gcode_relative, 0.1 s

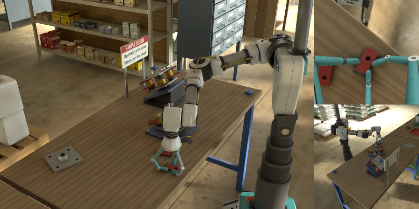R 487 260 -23, 1 0 -100, 28 96 0, 31, tips 0 -27 165, 15 13 165, -13 13 165. Base. Camera 317 1476 988, 16 -86 -48, -98 -18 -1

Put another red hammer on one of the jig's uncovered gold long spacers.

G91 G1 X0.7 Y-1.0 Z5.6 A0.0 B0.0 C0.0 S16.3
M100 (middle) -1.0 -0.7 0.3
